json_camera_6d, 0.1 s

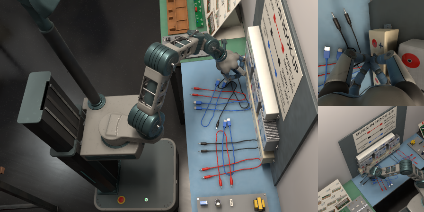R 374 -151 1482, 66 39 64, 48 44 -76, 5, tips 0 -15 152, 8 0 150, 0 9 150, -13 0 152. Base. Camera 1377, -16 -47 -87
{"arm": {"position": [0.374, -0.151, 1.482], "rotation": [0.581, -0.808, -0.100, 0.480, 0.439, -0.760], "gripper": 0.005, "thumb": [0.000, -0.015, 0.152], "index": [0.008, 0.000, 0.150], "middle": [0.000, 0.009, 0.150], "ring": [-0.013, 0.000, 0.152]}, "base": [0.000, 0.000, 0.000]}

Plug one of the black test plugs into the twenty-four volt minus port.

{"arm": {"position": [0.377, -0.153, 1.480], "rotation": [0.557, -0.821, -0.122, 0.456, 0.426, -0.781], "gripper": 0.000, "thumb": [0.000, 0.003, 0.141], "index": [-0.016, 0.000, 0.130], "middle": [0.000, -0.015, 0.130], "ring": [0.018, 0.000, 0.128]}, "base": [0.000, 0.000, 0.000]}
